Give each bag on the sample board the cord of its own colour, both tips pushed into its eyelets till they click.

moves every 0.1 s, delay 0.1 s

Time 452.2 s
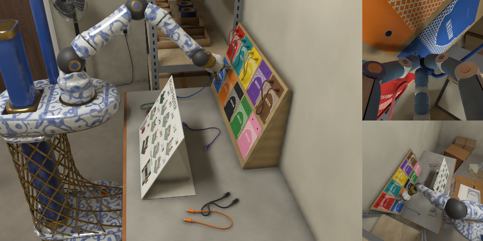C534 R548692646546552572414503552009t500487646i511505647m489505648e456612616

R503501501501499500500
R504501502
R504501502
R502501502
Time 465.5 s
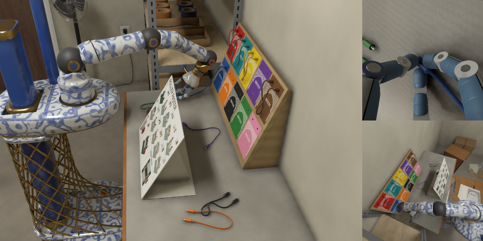C534 R495733649440580497580560505009t500485647i511502646m489503646e466647620

Rt500505499i493503499
Rt500506498
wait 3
R499500500
R499496500
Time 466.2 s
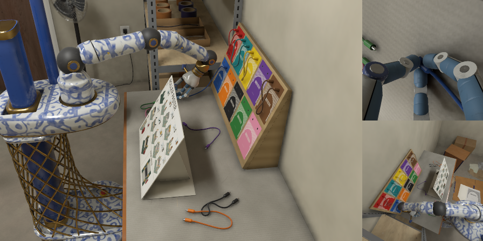C534 R495733649440580497580560505007t500488647i511503647m489504646e466647620

R500491500
R500487500t500495501i492499497m508499497
R500486500t500495501i490497496m510498496
R500486500i489497496m511497497
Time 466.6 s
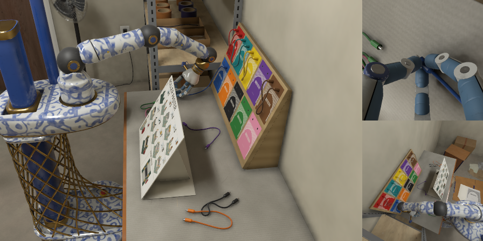C534 R495729649440580497580560505008t500488646i511505648m489506647e466644620

R500491500i488497496
hold
Rm512498495
hold
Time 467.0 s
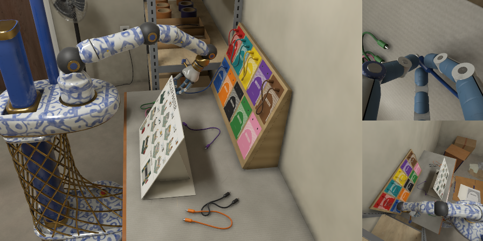C534 R495726649440580497580560505009t500486647i510504649m489505649e466641620

R500499500501500500500
R502494501506495498500
R505489502513489495500
R506484503518484493500
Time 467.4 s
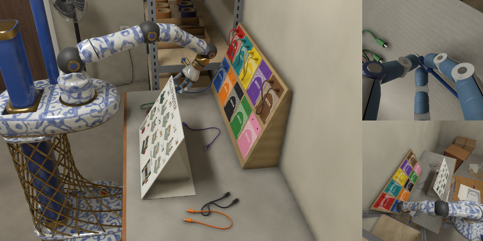C534 R496724649442581499581558513009t500486646i511504649m489505649e465639619

R508480503521481491500
R509479504521479490500
R509479504520478489500
R508480504520478488500
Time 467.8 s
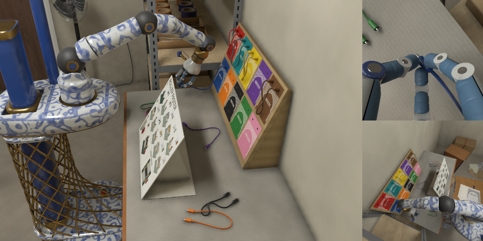C534 R500716652453587510577536553009t500486647i511504649m489505649e464627614

R508480504519478487500
R508480504518478487500
R508480504517478486500e492479486
R509480504516478485500
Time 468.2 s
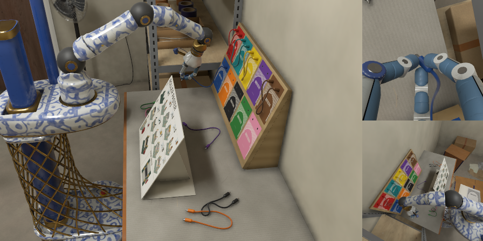C534 R504707654465591522557502582009t500486647i511504649m489505649e461616606

R509479504515477484500
R509479503513477483500
R508480503512477482500
R508481504512477482500
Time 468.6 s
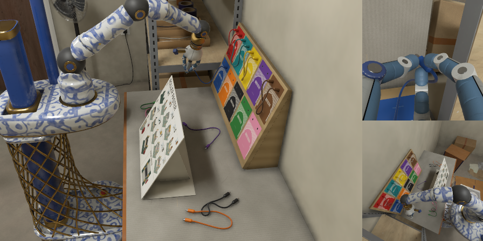C534 R508698656479592532522472594009t500486647i511504649m489505649e457607600

R508481504511477481500
R510483504510478480500
R512486504509478480500
R514490503507478479500
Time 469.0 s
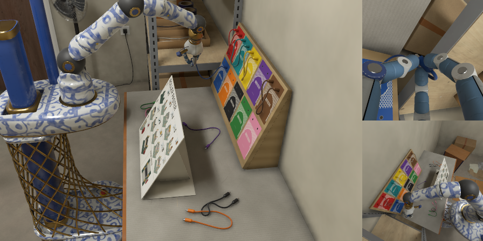C534 R513690658494590542478457588009t500486647i511504649m489505649e454602592

R517494503506478478500
R519497503505478478500
R520500502504479477500
R521501502504480476500
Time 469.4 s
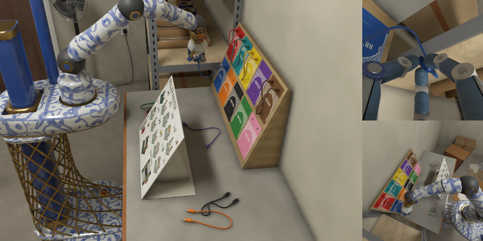C534 R521688660507586550437465569009t500486647i511504649m489505649e454602586

R521501502503480476500
R521500502501480475500
R522501502500481475500
R524504503500485478500
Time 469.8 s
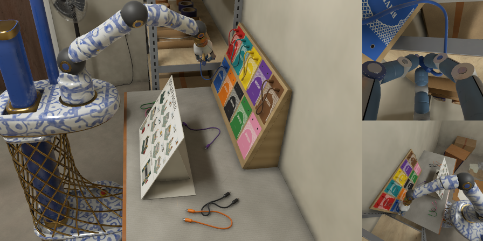C534 R531688661521579558410492544009t500486647i511504649m489505649e457607579

R527506503499489482500
R523506503499494490500
R517506502500498497500
R509504501
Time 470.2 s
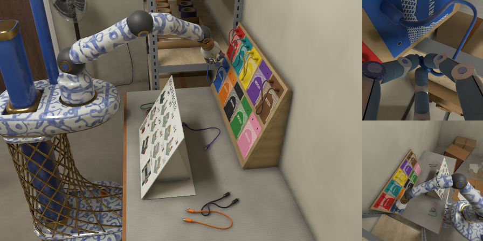C534 R541690662529574561405512530009t500486647i511504649m489505649e462614577

hold
hold
hold
hold
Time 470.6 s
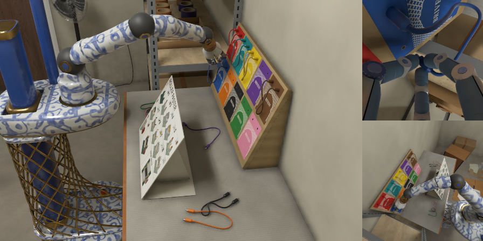C534 R543691663529574561405512530009t500486647i511504649m489505649e464617578

hold
hold
hold
hold
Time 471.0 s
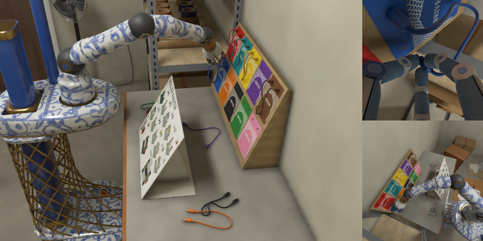C534 R543691663529574561405512530009t500486647i511504649m489505649e464617578

R503498498500501499500
R507497497500501498500
R507498497500501498500
R506501498500501498500
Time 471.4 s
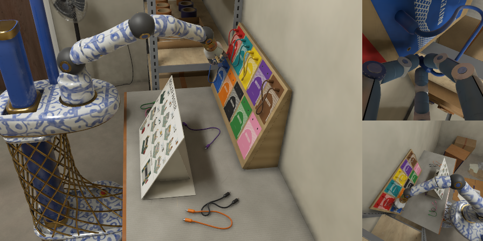C534 R545690662531573560406514531009t500486647i511504649m489505649e464617578

R504501499
hold
hold
hold
R501500500500501500500
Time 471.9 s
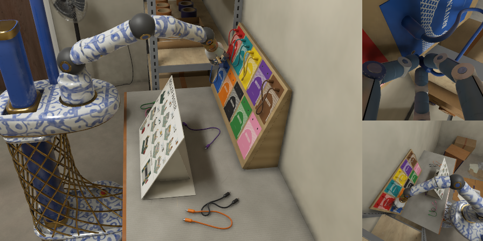C534 R546690661532573560406515532009t500486647i511504649m489505649e464617578

R502501501
R503502502
R503502502
R502501503
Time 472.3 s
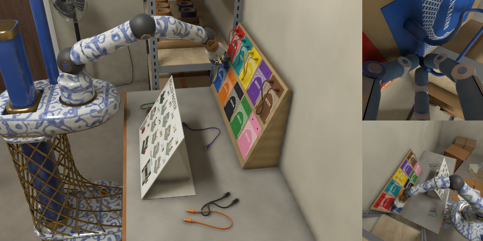C534 R547691662533573560407515533009t500486647i511504649m489505649e464618579

R501501503
R502501502
hold
R501500500
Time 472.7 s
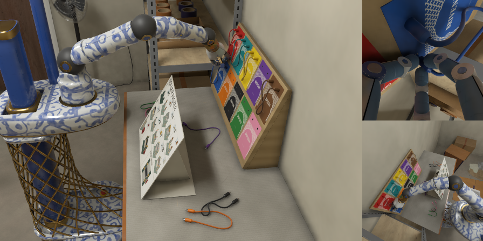C534 R548692663533573560407515533009t500486647i510504649m489505649e465619580

hold
hold
hold
R502501501
hold
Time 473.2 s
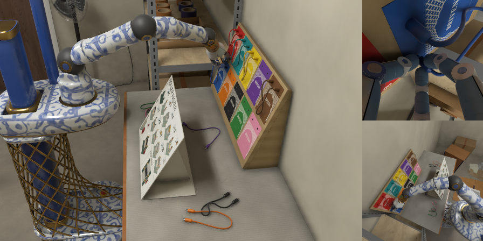C534 R548692663533573560407515533009t500486647i510504649m489505649e465619580

R503501501
R503500501
R503501500
hold
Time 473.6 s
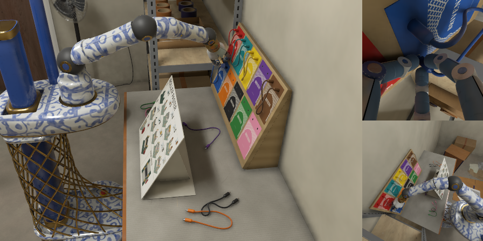C534 R549692663533573560407515532009t500486647i510505649m489505649e466620580

R502502500
hold
hold
R502501501
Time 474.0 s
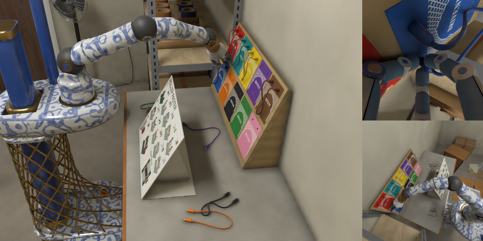C534 R549692663533573560407515532009t500486646i510505649m489506649e466620580

hold
hold
Ri491498496m509498496
Ri497499499m503499499
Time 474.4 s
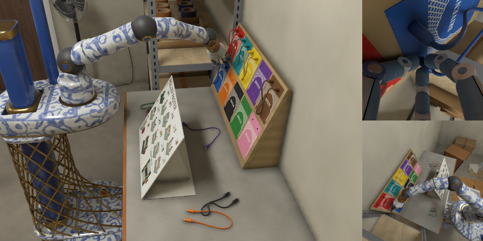C534 R549692663533573560407515532009t500486646i510505649m489506649e466620580

Ri501500500m499500500
Rt500498500i501500500m499500500
Rt500497500i501501499m499501499
Rt500495501i502501500m498501500
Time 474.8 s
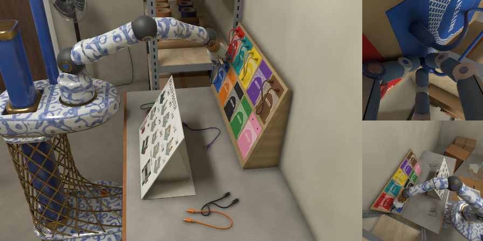C534 R549692663533573560407515533011t500487646i512506649m488506649e466620580

Rt500491501i506504499m494504499
Rt500490501i506504499m495504499
Rt500489501i503503498m498502498
Rt500489502i500501499
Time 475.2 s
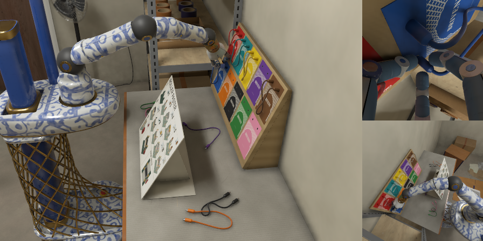C534 R549692663533573560407516533020t500484645i517509648m483509648e466620581

R503500499499501498500t500489502
R500501501497508491500t500489503
R496503503496515484500t500488504
R493504504496518480500t500488505
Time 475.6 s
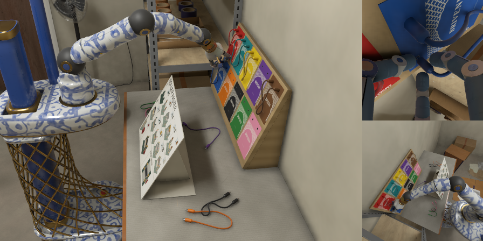C534 R548693664545571554412525540022t500481644i516509647m484509647e463615583

R495503503496519479500t500490504m501500500e463468583
R497501503496520479500e460486592
R499500502495521477500
R499497502495519479500t500499501
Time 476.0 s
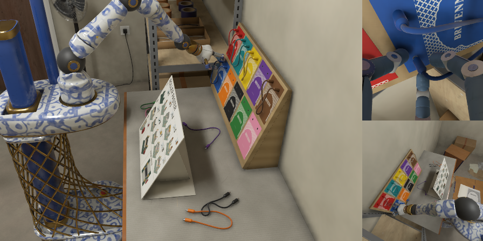C534 R547695665577554534438551559028t500471649i516509647m485509647e449602613

R499496501496512487500t500507499
Rt500510498
Rt500510498
hold
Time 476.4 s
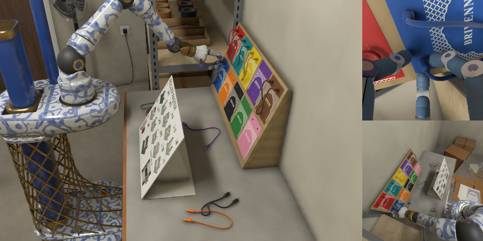C534 R547694665588542521455562565023t500477648i516509647m485509646e440607634

Rt500505499i495498500m503497500
Rt500506500i495497500m504497500
Ri495497500m504497500
Rt500505500i496497499m504498500
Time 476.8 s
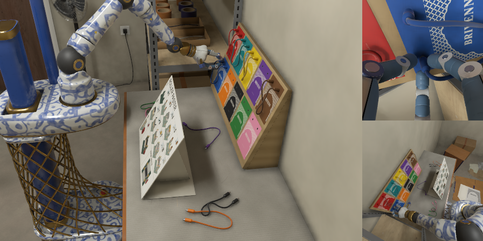C534 R547694665588542520455562565014t500485647i513508647m487507647e439607634

Rt500502499i496498498m503498499
Rt500505496i490495494m509495494
Rt500509494i484492490m515492490
Rt500511494i482491489m517492489
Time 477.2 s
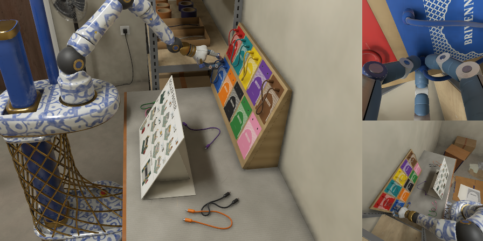C534 R547694665588542520455562565008t500489645i511505646m489505646e439607634

Rt500509495
R501500500
R503500500
R504501500
R505502500
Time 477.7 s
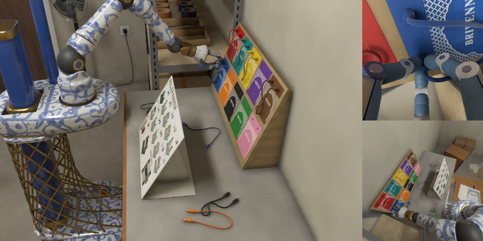C534 R547694665588542520455562565006t500490644i511505646m489504645e440608634

R505502500
R506502500
R507502500
R506502500
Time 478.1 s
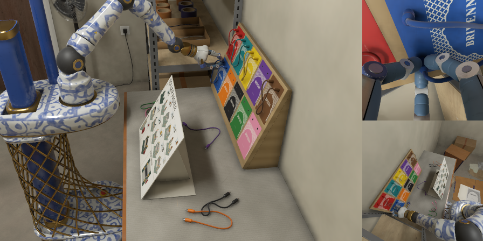C534 R548694665588542521455562565006t500490644i511505646m489504645e440608635

hold
hold
R500500500
R497498500
R497498499
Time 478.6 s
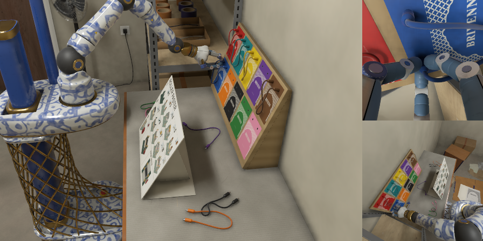C534 R548694665588542520455562565006t500490644i511505646m489504645e440609635

hold
hold
hold
hold
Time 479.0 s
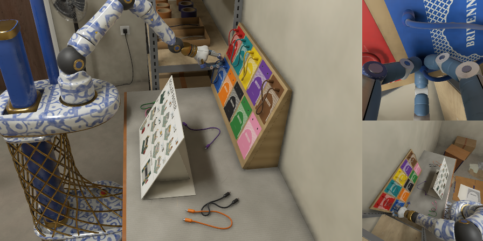C534 R548694665588542520455562565006t500490644i511505646m489504645e440608635

R499499500t500504498i491496495m509497496
R500500500500501500500t500501500i499500500m501500500
R499499500t500499500i501500500m499500500
R498499500t500498500i501501500m499501500
R497499499t500498499i501501499m499501499e500497496
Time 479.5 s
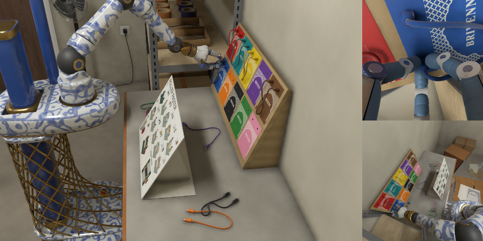C534 R548694665588542520456562565010t500489645i513506647m488505646e439608635

R494497498t500497499i502501499m498501499
R485492496501500501500t500498500
R478487494504502504500i503502500m498501500
R480488494512505511500t500497502i502502501m498502501
